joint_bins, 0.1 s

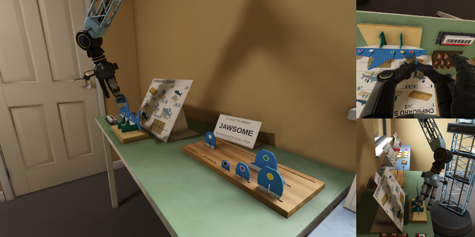R joints 25 80 48 101 69 -56 -135, 754 70 189, 29 -21 -93, 74 67 8, 0, tips 0 -10 175, 30 95 176, 0 10 177, -30 95 176. Torso joints 817. Camera -100 -380 298, 96 15 -25, 15 -99 -2

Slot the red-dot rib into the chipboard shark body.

128 129 127 127 126 129 127 0 128 128 128 128 128 128 128 128 128 128 128 128 128
